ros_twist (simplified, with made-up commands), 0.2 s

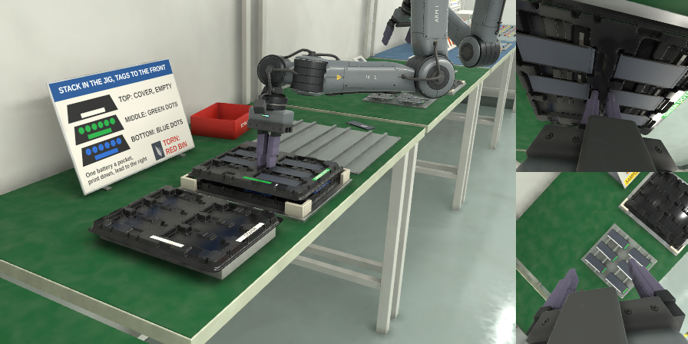R 427 -459 228, 41 -23 -88, -46 -89 2, 94. L 237 536 56, -3 18 -98, -98 -17 0, 15. Base. Camera -517 1457 481, 60 -71 -36, -76 -65 1

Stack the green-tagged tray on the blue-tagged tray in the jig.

right_twist: {linear: {x: 0.000, y: 0.000, z: 0.000}, angular: {x: 0.00, y: 0.00, z: 0.00}}
right_gripper: {position: 0.094}
left_twist: {linear: {x: 0.000, y: -0.006, z: 0.000}, angular: {x: 0.00, y: 0.00, z: 0.00}}
left_gripper: {position: 0.012}
cmd_vel: {linear: {x: 0.000, y: 0.000}, angular: {z: 0.00}}
